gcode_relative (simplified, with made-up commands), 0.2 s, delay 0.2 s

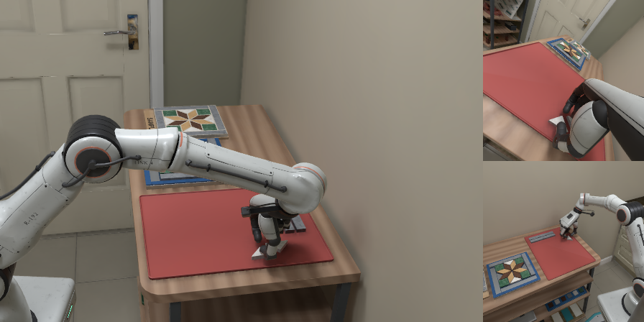R 634 215 25, 0 0 -100, -27 96 0, 12, tips 25 43 155, 24 91 157, 9 62 105, -14 57 94, -30 55 85. Base. Camera 520 -858 891, 4 86 -50, 100 -1 6

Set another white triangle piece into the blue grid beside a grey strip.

G91 G1 X-0.1 Y0.5 Z-6.8 A0.0 B0.0 C0.0 S17.6
